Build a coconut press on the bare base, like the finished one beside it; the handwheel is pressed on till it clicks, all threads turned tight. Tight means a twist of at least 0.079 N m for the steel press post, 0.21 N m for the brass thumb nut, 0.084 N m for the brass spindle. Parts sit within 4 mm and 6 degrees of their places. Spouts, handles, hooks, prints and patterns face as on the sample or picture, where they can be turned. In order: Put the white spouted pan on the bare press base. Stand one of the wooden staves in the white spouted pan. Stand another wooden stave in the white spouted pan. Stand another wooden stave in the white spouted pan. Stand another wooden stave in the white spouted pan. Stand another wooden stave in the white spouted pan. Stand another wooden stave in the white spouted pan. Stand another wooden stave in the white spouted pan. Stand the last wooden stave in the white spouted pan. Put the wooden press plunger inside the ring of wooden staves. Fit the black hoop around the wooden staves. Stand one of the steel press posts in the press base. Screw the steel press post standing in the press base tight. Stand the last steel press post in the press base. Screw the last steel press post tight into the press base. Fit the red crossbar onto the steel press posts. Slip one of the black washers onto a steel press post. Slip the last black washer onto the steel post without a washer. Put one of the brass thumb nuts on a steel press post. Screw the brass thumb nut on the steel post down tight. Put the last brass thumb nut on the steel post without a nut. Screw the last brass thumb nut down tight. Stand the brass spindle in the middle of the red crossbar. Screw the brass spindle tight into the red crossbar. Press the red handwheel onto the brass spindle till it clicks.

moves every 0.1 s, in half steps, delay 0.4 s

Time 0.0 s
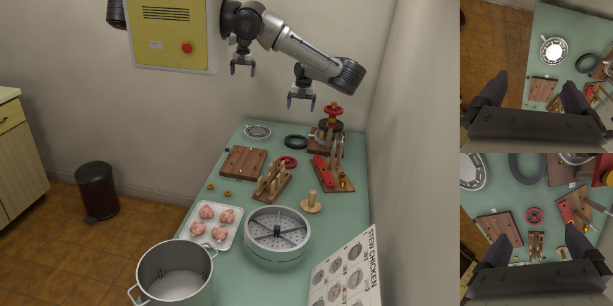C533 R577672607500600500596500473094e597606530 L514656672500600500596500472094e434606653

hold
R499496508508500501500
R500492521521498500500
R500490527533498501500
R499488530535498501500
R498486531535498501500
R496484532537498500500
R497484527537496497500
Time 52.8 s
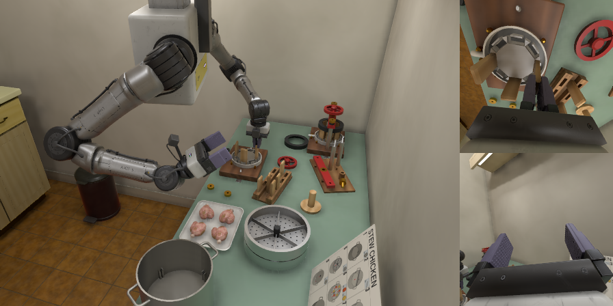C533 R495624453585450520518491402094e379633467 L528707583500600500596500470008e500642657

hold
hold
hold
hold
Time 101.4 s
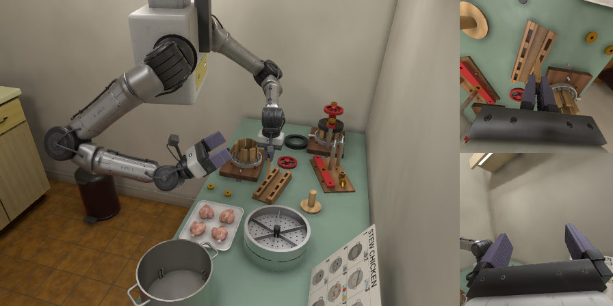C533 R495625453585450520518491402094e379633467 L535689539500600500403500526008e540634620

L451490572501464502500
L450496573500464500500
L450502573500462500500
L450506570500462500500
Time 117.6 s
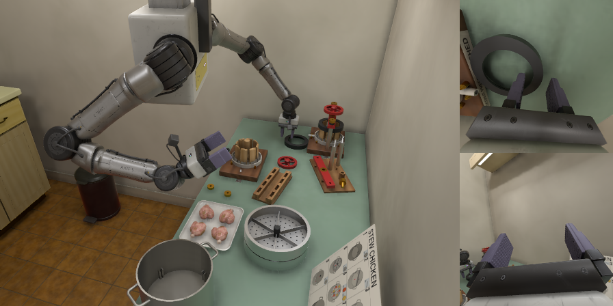C533 R495624453585450520518491402094e379632467 L572726639500600500404500529040e521620661

L499524498
L500512500
L500504500
hold
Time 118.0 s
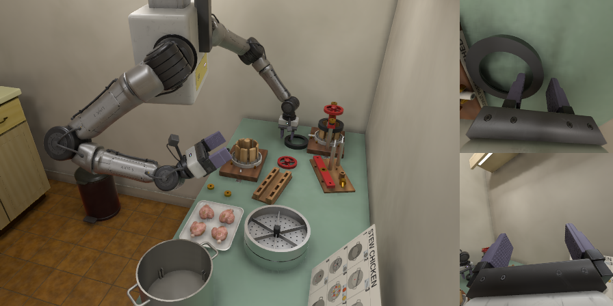C533 R495624453585450520518491402094e379633467 L572731639500600500404500529040e521624658

L500500500500500500460
hold
hold
hold
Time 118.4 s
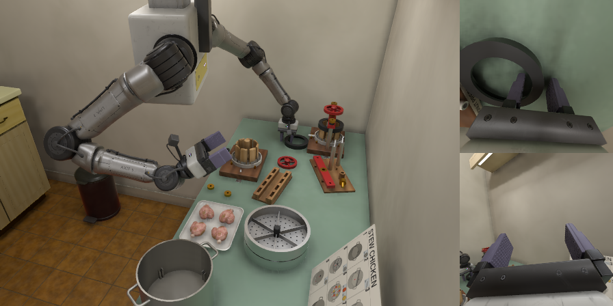C533 R495624453585450520518491402094e379633467 L572733639500600500404500529040e521625657

hold
hold
hold
hold
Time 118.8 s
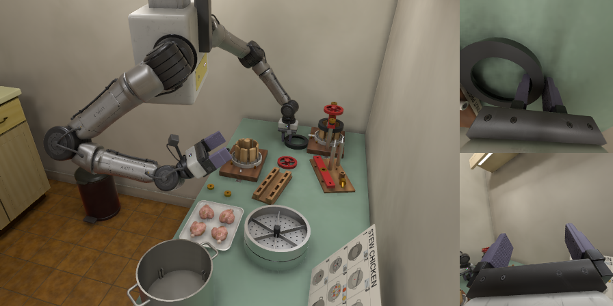C533 R495624453585450520518491402094e379633467 L572733639500600500404500529022e521625657

L500476500
L500448500
L503420503e491442542
L496402498499502498500
L474402483498510501500
L450416467498518501500
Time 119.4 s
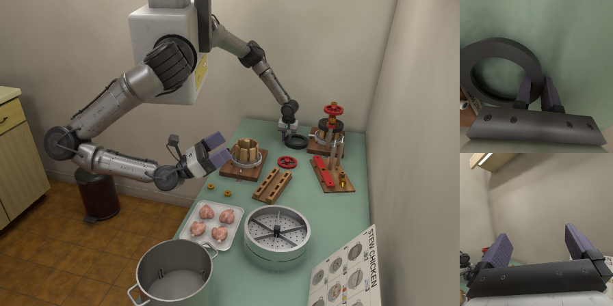C533 R495624453585451520518491402094e379632467 L571730639500600500404500529021e521621660

L434434451500524500500
L424446447500528500500
L418456442498532501500
L415464442498532501500
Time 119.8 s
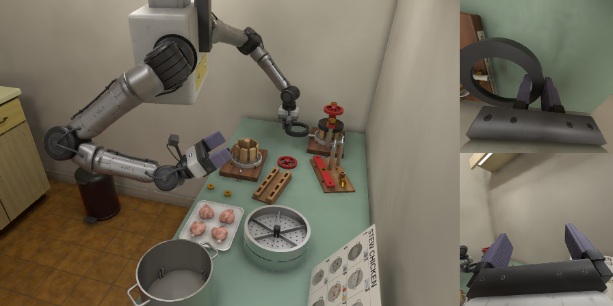C533 R495625453585450520518491402094e379632467 L568710637500600500406500534021e515608671

L413472440500532500500
L411476440500532500500
L412478439498532501500e498500501
L411480437498534501500
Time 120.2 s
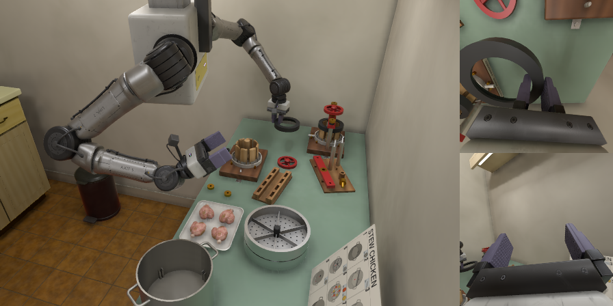C533 R495624453585450520518491402094e379632467 L551698625500600500416500554021e509603676

L411486437500534500500
L411494440500532500500
L423512445500530500500
L441530456500524500500
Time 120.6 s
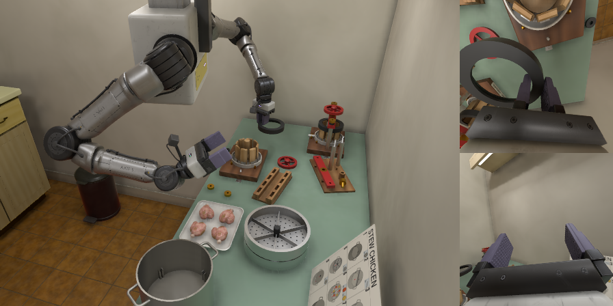C533 R495625453585450520518491402094e379633467 L532693612500600500431500573021e508604676

L465542475498514501500
L488544492
L498528501
L501508502
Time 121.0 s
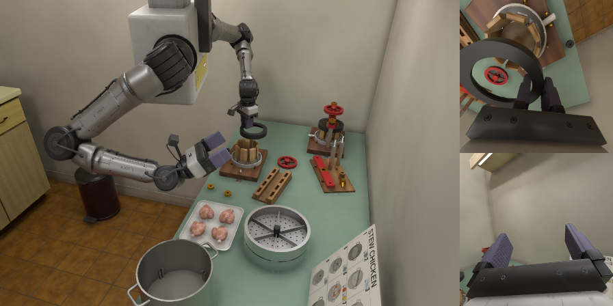C533 R495624453585450520518491402094e379633467 L514694599501600501451500587021e511613671

hold
hold
hold
hold
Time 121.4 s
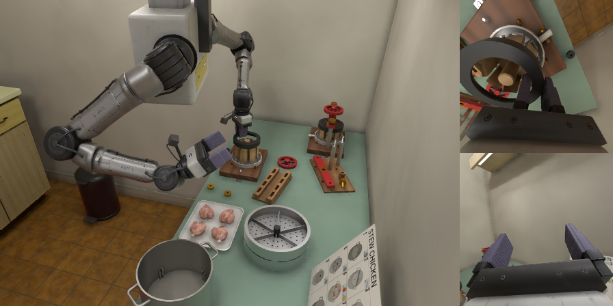C533 R495624453585450520518491402094e379633467 L510701597500600500454500589021e511616669

L500502500
L500506500
L500510500
L500510500
L500510500
L500510500
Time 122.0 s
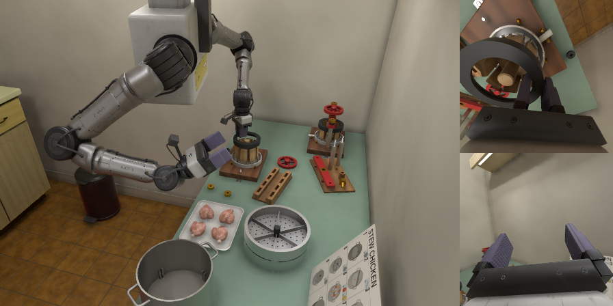C533 R495624453585450520518491402094e379633467 L511701597500600500454500589021e511617669

L500510500
L501510502
L500510500
L500510500
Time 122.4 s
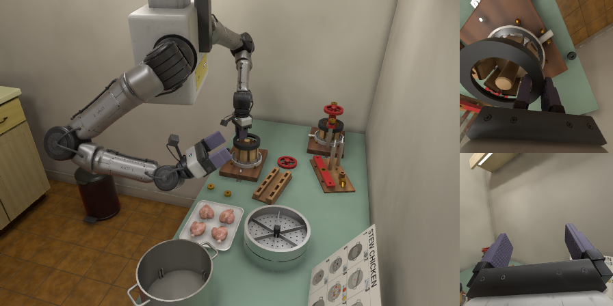C533 R495624453585450520518491402094e379633467 L511704597500600500454500589021e511618668

L502510499
L502510499
L500504500
hold
